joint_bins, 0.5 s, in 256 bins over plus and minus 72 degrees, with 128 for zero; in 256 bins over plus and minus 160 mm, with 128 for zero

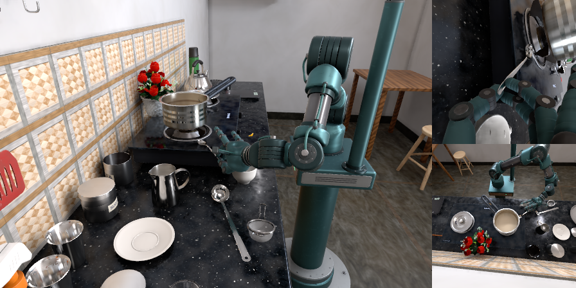R joints -70 51 96 80 38 93, 433 340 89, 59 -68 -44, -5 -58 81, 0, tips 0 -10 144, 35 92 138, 12 10 147, -12 2 145, -35 91 139. Camera 361 1170 545, 10 -89 -44, -99 -11 0

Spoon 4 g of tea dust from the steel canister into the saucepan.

128 124 131 128 125 126 0 128 128 128 128 127 129 128 128 128 128 128 128 128 123 131
